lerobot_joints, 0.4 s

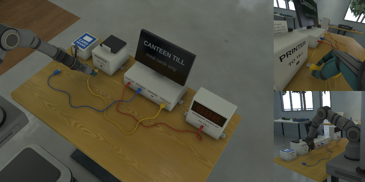R joints -6 53 -10 95 98 -33 1, 592 -124 798, 56 -4 -83, -8 -100 0, 7, tips 14 23 104, 13 49 106, 5 37 53. Torso joints 534. Base. Camera -92 -829 1913, 51 32 -80, 57 -82 4
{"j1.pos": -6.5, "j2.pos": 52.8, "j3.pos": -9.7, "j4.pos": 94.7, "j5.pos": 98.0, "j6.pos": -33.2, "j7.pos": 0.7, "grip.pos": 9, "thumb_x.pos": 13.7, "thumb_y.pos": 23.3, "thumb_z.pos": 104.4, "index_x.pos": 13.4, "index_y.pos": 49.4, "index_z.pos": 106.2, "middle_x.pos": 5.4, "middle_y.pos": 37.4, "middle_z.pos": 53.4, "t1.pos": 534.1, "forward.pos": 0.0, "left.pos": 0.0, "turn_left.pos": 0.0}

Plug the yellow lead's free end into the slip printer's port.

{"j1.pos": -5.8, "j2.pos": 54.2, "j3.pos": -9.4, "j4.pos": 91.9, "j5.pos": 97.2, "j6.pos": -31.9, "j7.pos": -1.7, "grip.pos": 0, "thumb_x.pos": 14.0, "thumb_y.pos": 31.1, "thumb_z.pos": 102.4, "index_x.pos": 14.6, "index_y.pos": 41.0, "index_z.pos": 103.7, "middle_x.pos": 5.4, "middle_y.pos": 37.4, "middle_z.pos": 53.3, "t1.pos": 534.1, "forward.pos": 0.0, "left.pos": 0.0, "turn_left.pos": 0.0}
